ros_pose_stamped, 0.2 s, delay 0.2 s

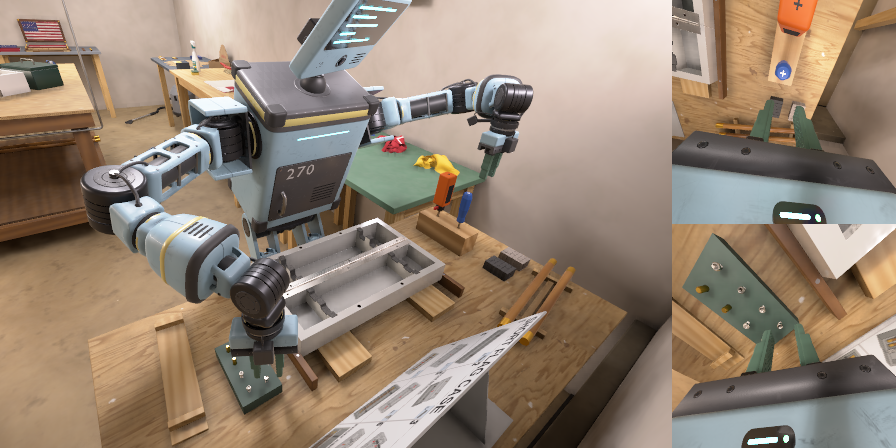R 526 -370 67, 1 1 -100, 50 86 1, 30. L 437 377 273, 0 -1 -100, -1 100 -1, 28. Base. Camera 887 -519 643, -66 52 -54, 59 81 6
right_pose: {position: {x: 0.5257, y: -0.3704, z: 0.0674}, orientation: {x: 0.260, y: 0.966, z: 0.004, w: 0.003}}
right_gripper: {position: 0.0296}
left_pose: {position: {x: 0.4365, y: 0.3774, z: 0.2725}, orientation: {x: -0.004, y: 1.000, z: -0.006, w: 0.001}}
left_gripper: {position: 0.0282}
base: {forward: 0.0000, left: 0.0000, turn_left: 0.000}

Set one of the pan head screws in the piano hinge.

right_pose: {position: {x: 0.5203, y: -0.3738, z: 0.0525}, orientation: {x: 0.260, y: 0.966, z: 0.004, w: 0.003}}
right_gripper: {position: 0.0176}
left_pose: {position: {x: 0.4364, y: 0.3774, z: 0.2725}, orientation: {x: -0.004, y: 1.000, z: -0.006, w: 0.001}}
base: {forward: 0.0000, left: -0.0001, turn_left: 0.000}
